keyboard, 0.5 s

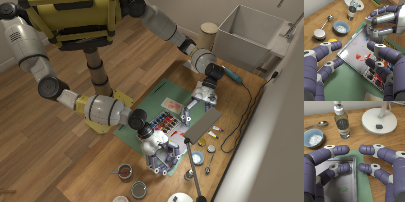R 127 1043 272, 53 68 -51, -70 0 -71, 23, tips 29 -24 210, 29 24 210, -29 24 210, -29 -24 210. L 282 980 506, -33 61 -72, -94 -31 16, 72, tips 29 49 234, 29 -49 235, -29 -49 234, -29 49 235. Camera 1085, 2 82 57, 100 -3 0

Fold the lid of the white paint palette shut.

R> f4 x1 thumb 0 3 0 index 0 -3 0 middle 0 -3 0 ring 0 3 0
